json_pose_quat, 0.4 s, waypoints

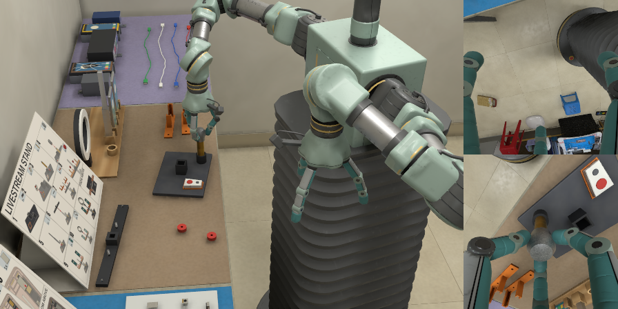R 345 -323 923, 0 0 -100, 100 -10 0, 30, tips 0 -23 146, 21 12 146, -19 11 146. L 304 349 1189, 0 0 -100, 0 -100 0, 142, tips 0 82 147, 71 -41 147, -71 -41 147. Base. Camera 783 1168 1959, -28 -76 -59, -94 35 -1
{"right": {"position": [0.345, -0.323, 0.923], "rotation": [0.001, 0.741, 0.672, -0.001], "gripper": 0.030, "thumb": [0.000, -0.023, 0.146], "index": [0.021, 0.012, 0.146], "middle": [-0.019, 0.011, 0.146]}, "left": {"position": [0.304, 0.349, 1.189], "rotation": [0.001, 1.000, 0.001, -0.001], "gripper": 0.142, "thumb": [0.000, 0.082, 0.147], "index": [0.071, -0.041, 0.147], "middle": [-0.071, -0.041, 0.147]}, "base": [0.000, 0.000, 0.000]}

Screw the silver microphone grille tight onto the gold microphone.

{"right": {"position": [0.348, -0.321, 0.920], "rotation": [0.001, 0.884, 0.467, -0.002], "gripper": 0.015, "thumb": [0.000, -0.005, 0.138], "index": [0.000, -0.001, 0.134], "middle": [0.000, 0.000, 0.135]}, "left": {"position": [0.303, 0.349, 1.189], "rotation": [0.001, 1.000, 0.001, -0.002]}}
